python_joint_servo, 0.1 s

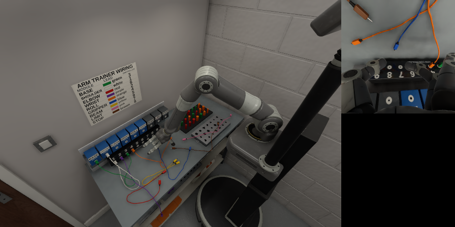R joints -40 52 -5 109 -139 11 78, 589 321 103, 45 12 -88, -6 99 10, 46, tips 0 -43 168, 30 122 160, 0 27 160, -30 124 157. Torso joints 965. Base. Camera -53 759 1084, 56 -49 -67, -68 -74 -2
arm.servo_j([-0.699, 0.914, -0.093, 1.898, -2.429, 0.189, 1.363])
arm.gripper.move(0.046)
arm.move_thumb(0.000, -0.043, 0.168)
arm.move_index(0.030, 0.122, 0.160)
arm.move_middle(0.000, 0.027, 0.160)
arm.move_ring(-0.030, 0.124, 0.157)
torso.move(0.965)
base.move(0.000, 0.000, 0.000)

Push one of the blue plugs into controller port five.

arm.servo_j([-0.687, 0.921, -0.074, 1.899, -2.429, 0.216, 1.373])
arm.gripper.move(0.032)
arm.move_thumb(0.000, -0.031, 0.158)
arm.move_index(0.030, 0.124, 0.157)
arm.move_middle(0.000, 0.023, 0.160)
arm.move_ring(-0.030, 0.123, 0.157)
